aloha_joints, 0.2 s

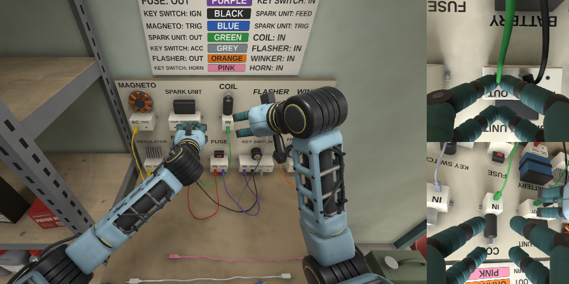R joints 36 -1 -16 120 10 -102 -85, 555 -89 1200, 74 27 -61, -35 94 0, 23, tips 18 -19 131, 19 20 131, -19 19 131, -19 -20 131. L joints 36 14 -46 98 -21 -63 -35, 649 65 1108, 96 0 -27, 0 100 -1, 0, tips 19 9 129, 19 -8 129, -19 -5 129, -19 6 129. Torso joints 792. Base. Head 0 41. Camera 131 0 1501, 76 0 -65, 0 -100 0
[0.635, 0.244, -0.809, 1.710, -0.359, -1.103, -0.610, 0.00, 0.019, 0.009, 0.129, 0.019, -0.008, 0.129, -0.019, -0.005, 0.129, -0.019, 0.006, 0.129, 0.625, -0.018, -0.281, 2.092, 0.181, -1.774, -1.486, 0.21, 0.018, -0.019, 0.131, 0.019, 0.020, 0.131, -0.019, 0.019, 0.131, -0.019, -0.020, 0.131, 0.792, 0.000, 0.000, 0.000, 0.001, 0.714]

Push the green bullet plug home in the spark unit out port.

[0.656, 0.234, -0.804, 1.652, -0.360, -1.063, -0.602, 0.00, 0.019, 0.006, 0.129, 0.019, -0.001, 0.127, -0.019, -0.001, 0.128, -0.019, 0.002, 0.128, 0.628, -0.019, -0.279, 2.078, 0.183, -1.766, -1.489, 0.21, 0.018, -0.019, 0.131, 0.019, 0.020, 0.131, -0.019, 0.020, 0.131, -0.019, -0.020, 0.131, 0.791, 0.000, 0.000, 0.000, 0.003, 0.713]
